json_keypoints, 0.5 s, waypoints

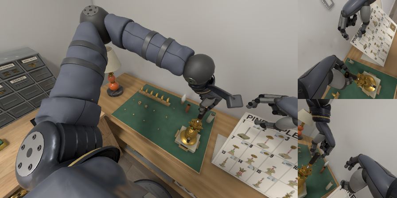R 503 -94 328, 36 35 -86, 61 61 50, 39, tips 15 20 124, 24 74 125, 6 75 125, -10 40 66, -22 39 60. L 457 44 283, 0 0 -100, -89 46 0, 6, tips 15 -33 124, 16 -63 125, 7 -45 63, -10 -43 55, -22 -42 51. Base. Camera 113 51 612, 55 44 -71, 63 -78 0
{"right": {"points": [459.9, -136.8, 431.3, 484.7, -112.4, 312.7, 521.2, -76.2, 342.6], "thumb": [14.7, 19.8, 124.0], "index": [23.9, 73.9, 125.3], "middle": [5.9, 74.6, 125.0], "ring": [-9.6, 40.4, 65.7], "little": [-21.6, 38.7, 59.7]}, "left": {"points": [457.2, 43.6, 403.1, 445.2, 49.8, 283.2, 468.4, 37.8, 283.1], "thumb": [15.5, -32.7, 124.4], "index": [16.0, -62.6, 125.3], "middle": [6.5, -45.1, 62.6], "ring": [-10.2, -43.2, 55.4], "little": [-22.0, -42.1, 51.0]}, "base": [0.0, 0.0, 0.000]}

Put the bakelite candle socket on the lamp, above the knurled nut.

{"right": {"points": [460.3, -135.5, 431.9, 484.3, -112.6, 312.7, 521.7, -75.8, 342.6], "thumb": [13.9, 20.3, 124.1], "index": [23.9, 74.4, 125.3], "middle": [5.9, 75.3, 124.9], "ring": [-9.7, 40.4, 65.8], "little": [-21.5, 38.8, 59.7]}, "left": {"points": [455.4, 44.5, 391.3, 447.5, 48.6, 271.2, 465.3, 39.4, 271.4], "thumb": [16.9, -43.8, 121.4], "index": [17.4, -51.4, 122.1], "middle": [6.5, -45.1, 62.5], "ring": [-10.3, -43.5, 55.2], "little": [-21.4, -41.4, 51.1]}, "base": [0.0, 0.0, -0.001]}
